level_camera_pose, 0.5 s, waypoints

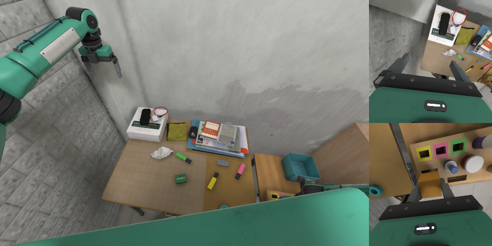R 445 767 130, -1 100 1, 99 1 -17, 49. L -349 384 597, -1 100 0, 100 1 -6, 110. Base. Head -8 50. Camera 858, 0 77 64, 100 0 0
R611692283499600501599501483049 L413596399499600500600501494110 B500500500 E500500

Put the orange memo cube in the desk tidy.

R611694283500600500599501483040 L412596399499600501600501495110 B501500500
